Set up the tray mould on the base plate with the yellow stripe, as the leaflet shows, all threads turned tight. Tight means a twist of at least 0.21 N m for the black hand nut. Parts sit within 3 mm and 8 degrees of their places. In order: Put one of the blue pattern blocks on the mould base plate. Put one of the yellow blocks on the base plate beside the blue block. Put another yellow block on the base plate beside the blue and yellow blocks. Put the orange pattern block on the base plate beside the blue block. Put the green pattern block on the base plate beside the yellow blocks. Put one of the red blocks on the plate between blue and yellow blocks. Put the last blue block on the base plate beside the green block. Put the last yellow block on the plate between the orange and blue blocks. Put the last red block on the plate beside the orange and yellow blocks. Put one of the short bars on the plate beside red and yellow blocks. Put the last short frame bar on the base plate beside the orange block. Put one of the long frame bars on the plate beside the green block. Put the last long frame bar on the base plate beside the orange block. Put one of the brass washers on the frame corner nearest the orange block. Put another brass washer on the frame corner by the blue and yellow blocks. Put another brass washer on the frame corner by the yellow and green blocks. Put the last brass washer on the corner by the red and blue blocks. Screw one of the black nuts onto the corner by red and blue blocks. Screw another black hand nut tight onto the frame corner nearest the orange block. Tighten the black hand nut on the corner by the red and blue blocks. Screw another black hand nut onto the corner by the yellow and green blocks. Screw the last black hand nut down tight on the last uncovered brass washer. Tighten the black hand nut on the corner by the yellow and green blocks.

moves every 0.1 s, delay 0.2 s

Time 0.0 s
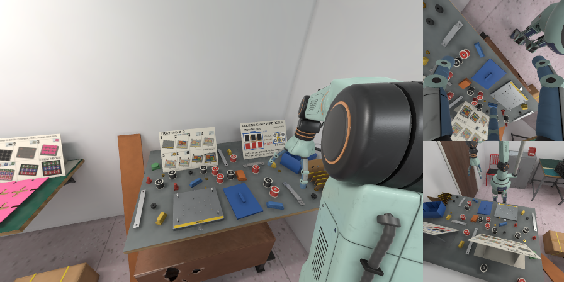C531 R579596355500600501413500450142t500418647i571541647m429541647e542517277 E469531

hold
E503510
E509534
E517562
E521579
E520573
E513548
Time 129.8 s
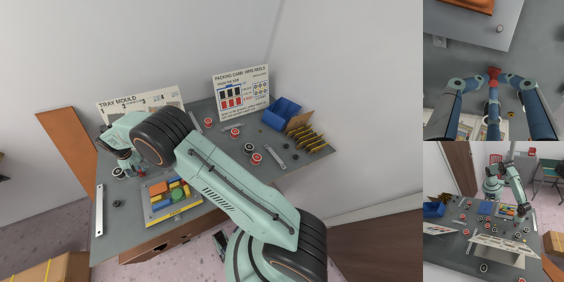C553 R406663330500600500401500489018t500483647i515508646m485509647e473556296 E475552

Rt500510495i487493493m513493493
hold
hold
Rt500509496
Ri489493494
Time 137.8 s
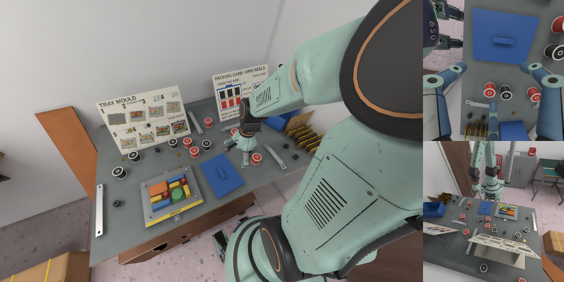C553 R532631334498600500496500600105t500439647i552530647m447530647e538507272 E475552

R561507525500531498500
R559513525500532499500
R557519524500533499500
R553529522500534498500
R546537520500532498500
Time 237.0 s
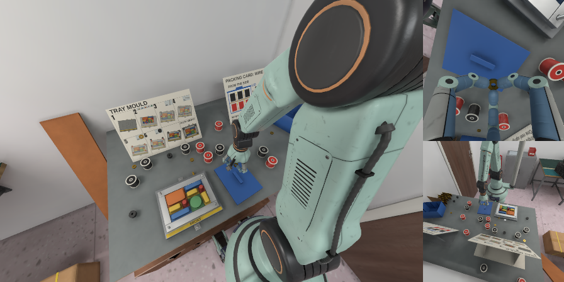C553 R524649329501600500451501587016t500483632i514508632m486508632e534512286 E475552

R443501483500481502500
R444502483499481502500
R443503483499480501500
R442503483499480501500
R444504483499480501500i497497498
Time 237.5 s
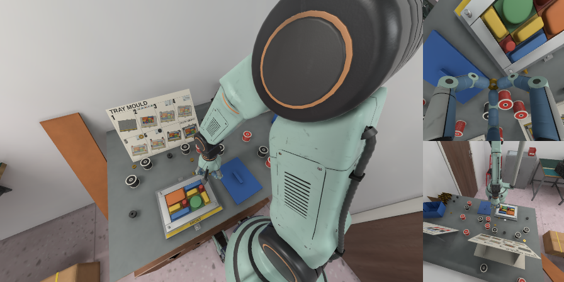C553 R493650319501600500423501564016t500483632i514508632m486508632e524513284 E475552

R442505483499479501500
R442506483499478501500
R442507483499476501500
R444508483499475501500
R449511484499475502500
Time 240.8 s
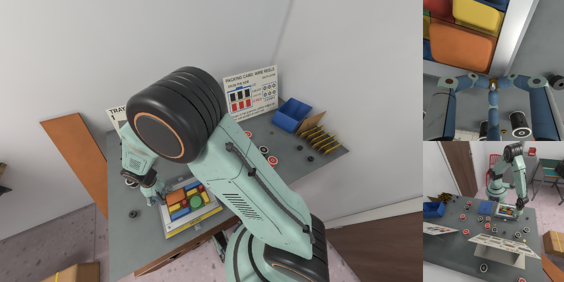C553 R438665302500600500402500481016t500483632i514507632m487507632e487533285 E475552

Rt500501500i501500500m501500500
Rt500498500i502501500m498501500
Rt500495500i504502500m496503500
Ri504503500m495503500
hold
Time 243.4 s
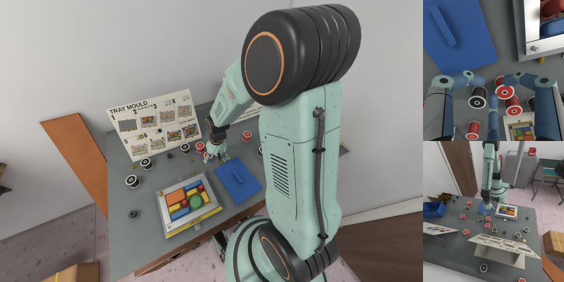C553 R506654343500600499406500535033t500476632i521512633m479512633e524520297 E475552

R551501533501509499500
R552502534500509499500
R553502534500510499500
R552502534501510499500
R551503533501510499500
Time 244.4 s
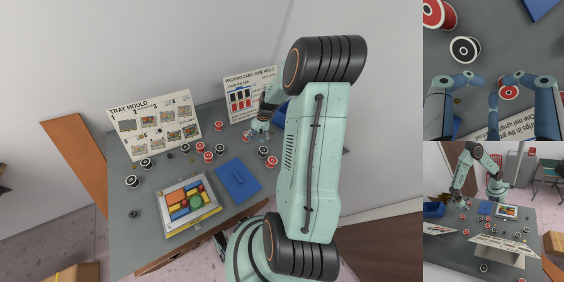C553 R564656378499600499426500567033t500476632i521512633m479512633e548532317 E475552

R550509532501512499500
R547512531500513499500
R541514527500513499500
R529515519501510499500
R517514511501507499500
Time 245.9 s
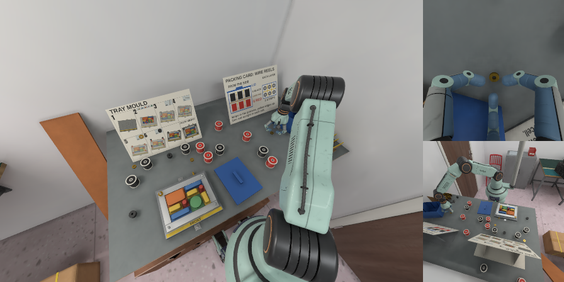C553 R598667400501600500439500579033t500476632i521512633m479512633e569557332 E475552

R500517500
R500517500
R500515500
R500509500
hold
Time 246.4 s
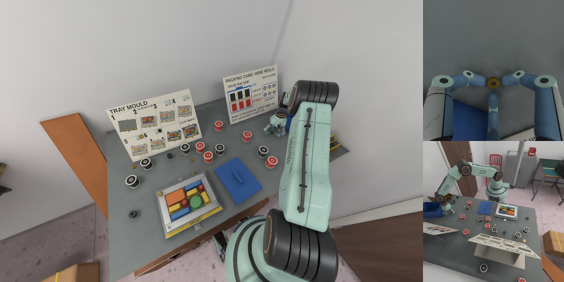C553 R598674401501600500430500572033t500476632i521512633m479512633e569562334 E475552

R500502500
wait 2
Rt500505501i496498501m504498501
R500501500
Rt500505500
R500501500t500504500i496498500m504498500
Ri496498500m504498500
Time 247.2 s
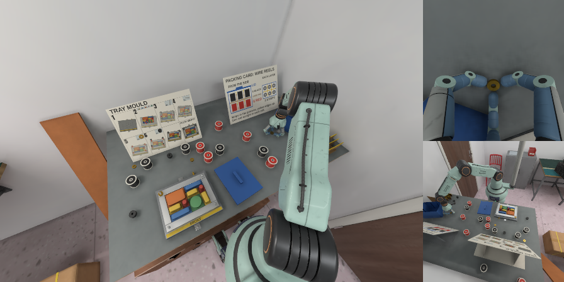C553 R599674401501600501430500572026t500480633i519511632m481510633e570563335 E475552

Rt500503500i496498500m504498500
Rt500503500i496498500m504498500
Rt500500499i499499499m501499499
R500501500t500501498i496498497m504498497
Rt500502498
R500500500
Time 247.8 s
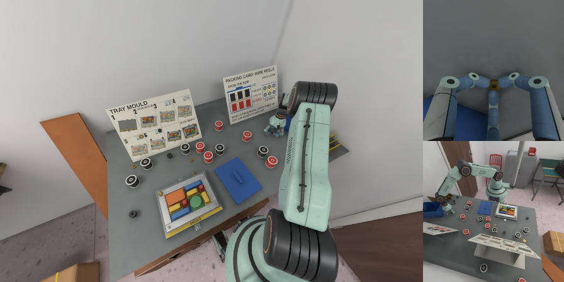C553 R599674401501600501430500572017t500484633i515509633m486508633e570563335 E475552

hold
hold
R498491500i496498498
R494481499500498500500
R482475495500490500500
R468473489499481500500
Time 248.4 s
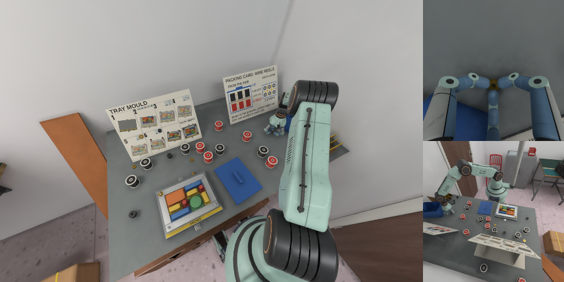C553 R598672401501600501430500571016t500484632i514508632m486508632e569562334 E475552

R459475483499477500500
R453478477500476500500
R451482472499477500500
R452484469499479500500
R453487468499480501500
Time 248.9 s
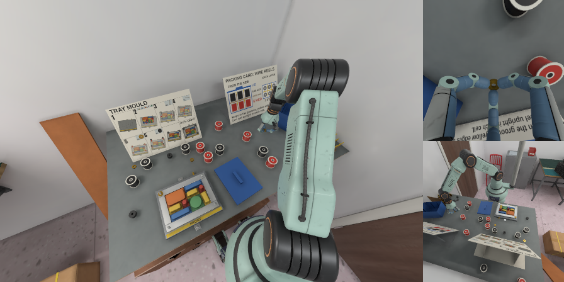C553 R578659393501600501409501541016t500484632i514508632m486508632e558545327 E475552

R453488467499480501500
R452489466499480501500
R453490466499481500500
R455491465499482500500
R455492463499481501500
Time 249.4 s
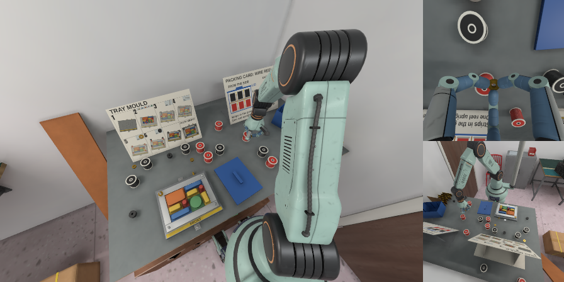C553 R551652375501600501400501504016t500484632i514508632m486508632e544529315 E475552

R455493462499481501500
R456494462499482501500
R455494461499482501500
R457495461499482500500
R458496461499482500500
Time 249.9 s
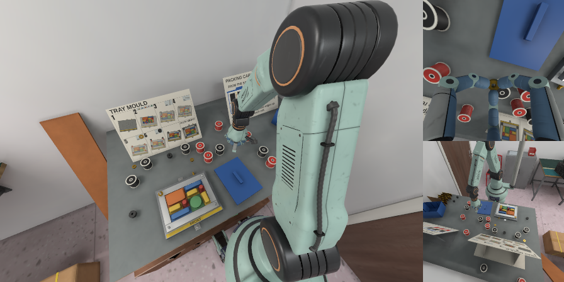C553 R526648355501600501405501469016t500484632i514508632m486508632e534519300 E475552

R457496459499482501500
R458497459499482501500
R459498459499482501500
R459499458499481501500
R460499458499481501500
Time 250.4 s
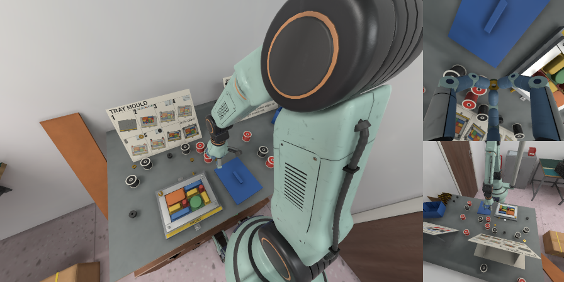C553 R503646333501600501421501438016t500484632i514508632m486508632e527514288 E475552

R460500456499481501500
R461501456499482501500
R461502456499481501500
R462504454499480500500
R464506454499479500500
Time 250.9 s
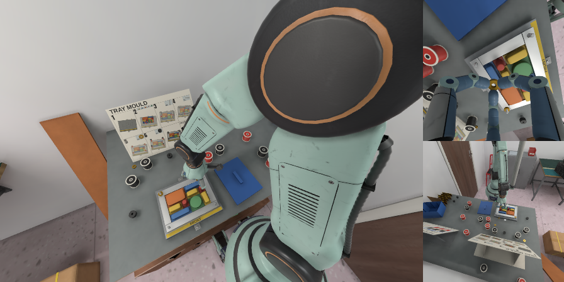C553 R480646309500600501448501414016t500484632i514508632m486508632e521512279 E475552

R464508453499478501500
R466510453498477501500
R469513453498477501500
R475517457499477501500
R481521462499477501500
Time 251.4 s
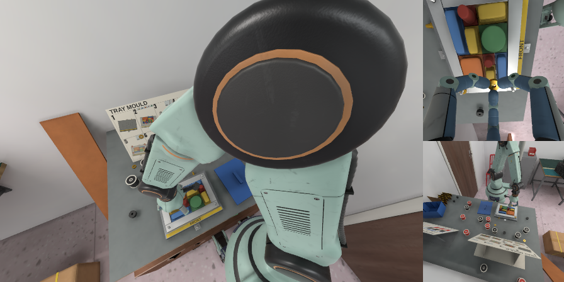C553 R461650283501600501487501401016t500484632i514508632m486508632e510515274 E475552

R489521474499483500500t500501499i497498498m503497498
R495519486499490500500
R498512494
Rm503498498
Rt500502499
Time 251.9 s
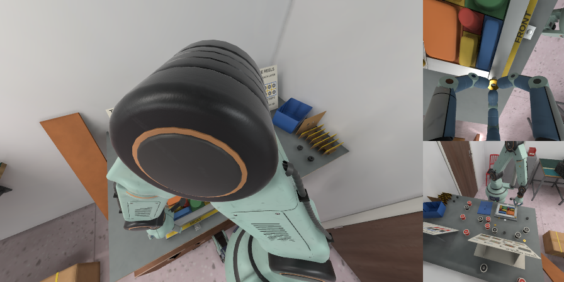C553 R454660269501600500518500402016t500483632i514508632m486507632e496521269 E475552

hold
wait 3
R500500499
R500501498501500501500
R500502498
R500502499
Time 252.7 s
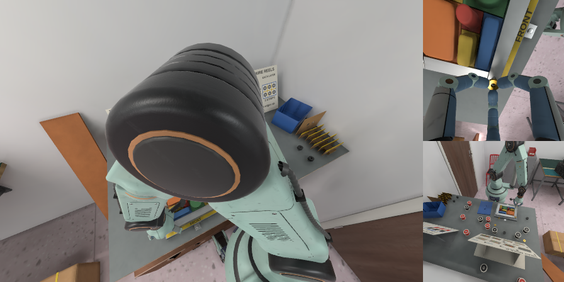C553 R454660268500600500518500402016t500483632i514507632m486507632e495521269 E475552

R500502500
R500503500
R500504500
R500505500
R500505500
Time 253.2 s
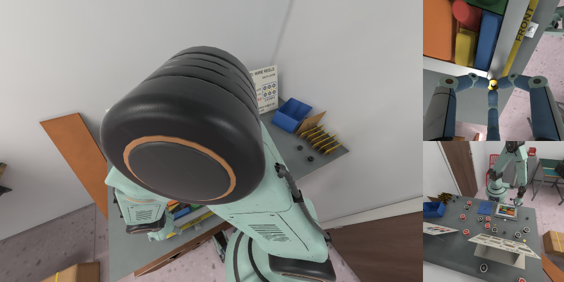C553 R454662268499600501518501402016t500483632i514507632m486507632e494522269 E475552

R500505500
R500504500
R500503500
R500502500
hold
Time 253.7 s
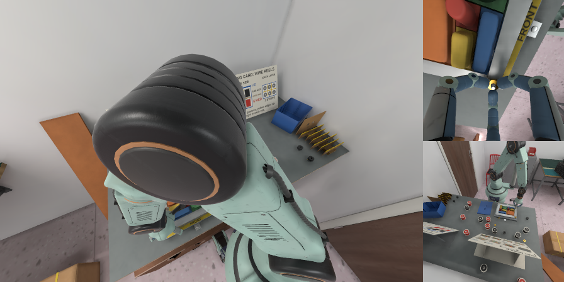C553 R454664268499600501518501402016t500483632i514507632m486507632e492523269 E475552

R500501500
hold
hold
Rt500501499i499499499m502499499
Rt500500499i499500500m501500500
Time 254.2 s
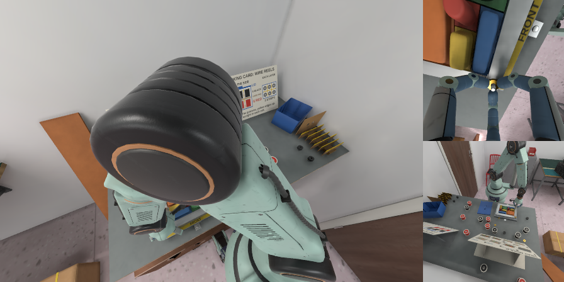C553 R454665268499600501518501402016t500483632i514507632m486507632e491524269 E475552

Rt500498500i502501500m498501500
Rt500495500i504502500m496502500
Ri504502500m495503500
Ri503502500
Rt500499501i502502501
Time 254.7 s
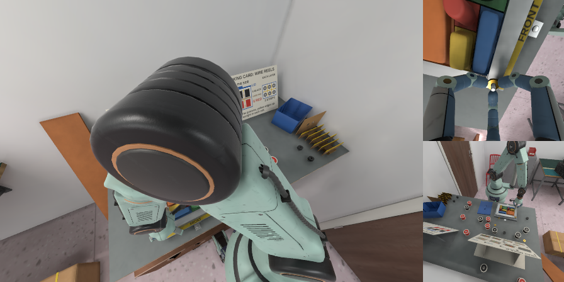C553 R454665268499600501518501402022t500480632i516509632m484508632e491524269 E475552

Rm499501501
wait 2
R500491500m500501500
R500481500500500499500
R500471500
R500466500
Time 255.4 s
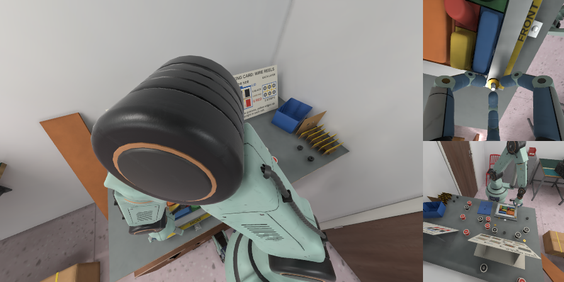C553 R454664268499600501518501402028t500478633i519511633m481511633e493523269 E475552

R500469500499500500500
R500479500
R499489501
hold
R500500500500500499500
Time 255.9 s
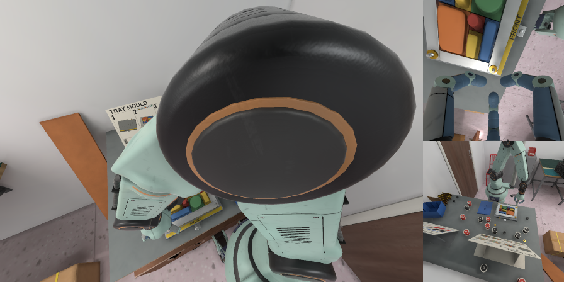C553 R454648268500600500518500402028t500478633i519511633m481511633e505515267 E475552

R500500500
hold
hold
B494504500
B484511501
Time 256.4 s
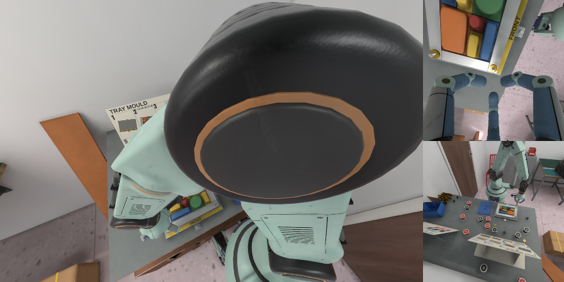C553 R454648268501600500518500402028t500478633i519511633m481511633e505515267 E475552

B473518502
B464524502
B457528503
B452531503
B450533503
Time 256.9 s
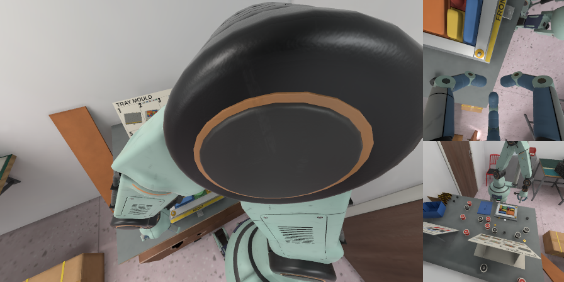C553 R454648268501600500518500402028t500478633i519511633m481511633e506515270 E475552

B453532503
B456529503
B463524502
B471519502
B483512501
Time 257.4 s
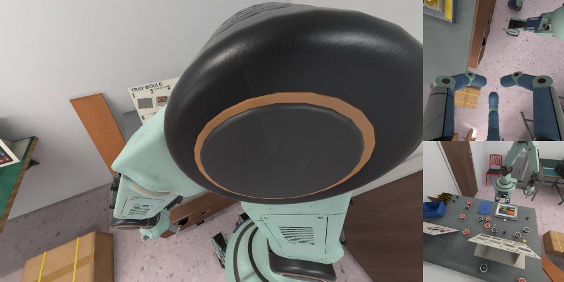C553 R454648268501600500518500402028t500478633i519511633m481511633e506515270 E475552

B493505500
B499502500
B501505500
B501510500
B500514500
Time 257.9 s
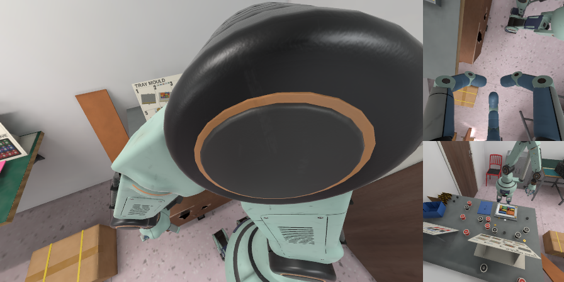C553 R454647268500600500518500402028t500478633i519511633m481511633e505515267 E475552

B499518500
B499521500
B500524500
B500527500
B500530500
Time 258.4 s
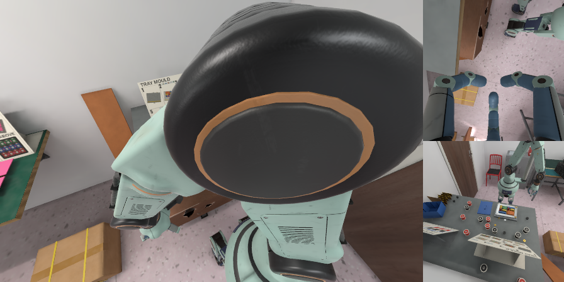C553 R454648268500600500518500402028t500478633i519511633m481511633e506515268 E475552

B500533500
B500535500
B500536500
B500537500
B500537500
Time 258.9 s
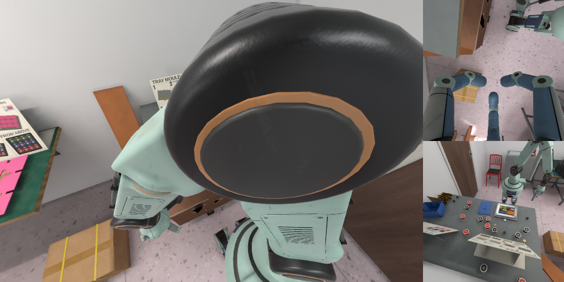C553 R454648268501600500518500402028t500478633i519511633m481511633e507515268 E475552

B500538500
B500538500
B500537500
B500536500
B500534500
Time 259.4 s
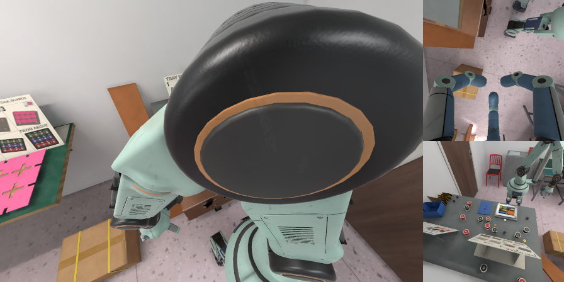C553 R454648268501600500518500402028t500478633i519511633m481511633e508515268 E475552

B500533500
B500531500
B500528500
B500525500
B500522500
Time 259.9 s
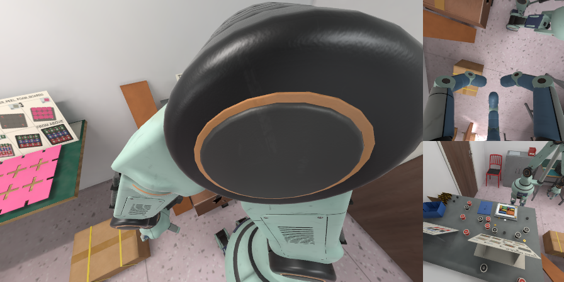C553 R454648268501600500518500402028t500478633i519511633m481511633e507515268 E475552

B500520500
B500516500
B500511500
B500507500
B500503500
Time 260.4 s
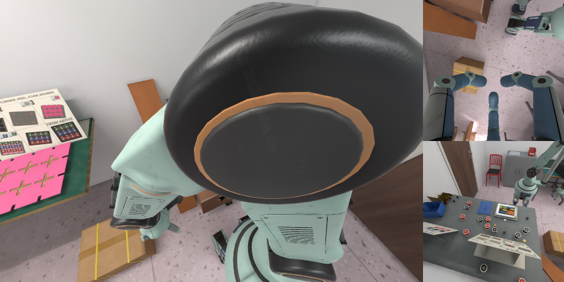C553 R454648268501600500518500402028t500478633i519511633m481511633e507515268 E475552

B504504500
B514510500
B525519500
B535526500
B540529500
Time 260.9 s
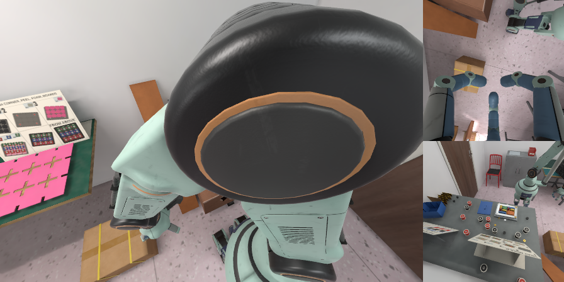C553 R453647268500600500518500402028t500478633i519511633m481511633e506515267 E475552

B540529500
B535525500
B526519500
B515511500
hold
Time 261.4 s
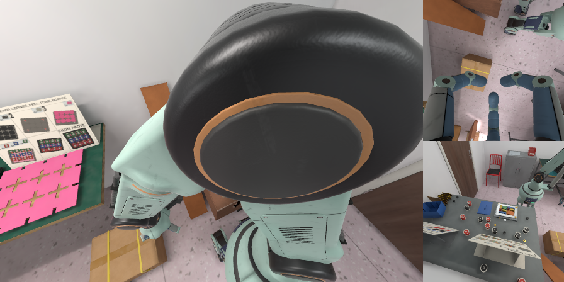C553 R454648268501600500518500402028t500478633i519511633m481511633e508515266 E475552

hold
hold
hold
hold
hold
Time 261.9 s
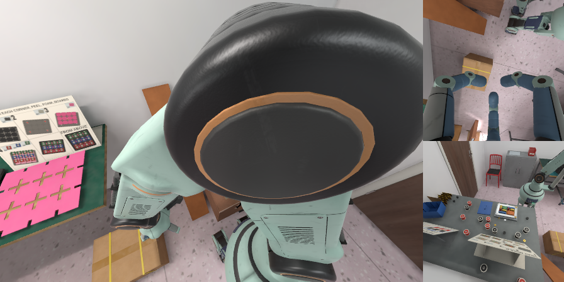C553 R454647268500600500518500402028t500478633i519511633m481511633e505515268 E475552

hold
R507500508500506500500t500497500i502501500m498501500
R514500518500513500500
R523500529500519500500i502501500
R530500538500523500500
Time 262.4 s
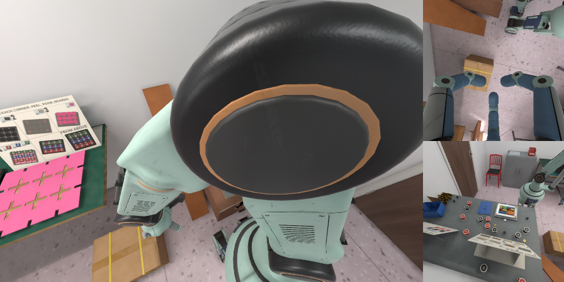C553 R456648271501600500512500401030t500477633i520511633m480512633e506515268 E475552

R535500544501523500500
R537500547501522500500
R538500549501522499500
R539500549501521499500
R539501549501520499500
